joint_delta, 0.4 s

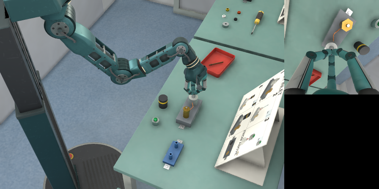R joints 9 27 91 -21 -84 -150, 560 -117 111, 0 0 -100, -73 69 0, 1, tips 0 -9 152, 7 4 152, -8 5 152. Torso joints 724. Base. Camera 85 -1066 1272, 16 65 -75, 95 -30 -5

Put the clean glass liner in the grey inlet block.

R500500498500501501503t500499500i501501500m499500500 B500500500
